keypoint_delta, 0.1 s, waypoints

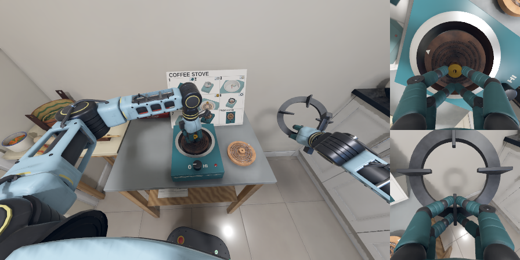R 437 411 353, 32 58 75, 92 0 -39, 0, tips 19 -7 131, 19 7 130, -19 8 130, -19 -7 130. L -17 460 363, 0 100 0, 53 0 -85, 19, tips 18 17 131, 19 -18 131, -19 -6 131, -19 5 131. Base. Head 14 48. Camera 560, 0 74 67, 100 0 0

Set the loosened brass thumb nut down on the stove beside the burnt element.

R499500499497499503505499499t500529481i500456453m500457459r500543460 L506498494499499520499499480t500492497i500511496m500513493r500487493 E497497
